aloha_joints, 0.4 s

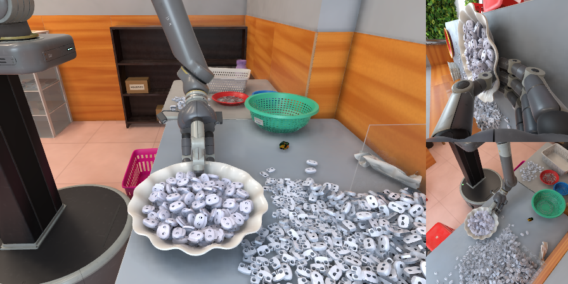R joints 4 60 -7 99 -94 53 -43, 596 -314 39, 3 -79 -61, -2 61 -79, 0, tips 0 -10 175, 30 9 178, 0 11 177, -30 8 178. Torso joints 712. Camera 615 -836 382, 3 89 -46, 100 -3 0
[0.074, 1.046, -0.130, 1.720, -1.637, 0.931, -0.751, 0.00, 0.000, -0.010, 0.175, 0.030, 0.009, 0.178, 0.000, 0.011, 0.177, -0.030, 0.008, 0.178, 0.712]

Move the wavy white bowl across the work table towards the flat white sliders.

[0.121, 0.986, -0.093, 1.742, -1.579, 0.886, -0.821, 0.13, 0.000, -0.024, 0.176, 0.030, 0.020, 0.178, 0.000, 0.020, 0.179, -0.030, 0.020, 0.178, 0.712]
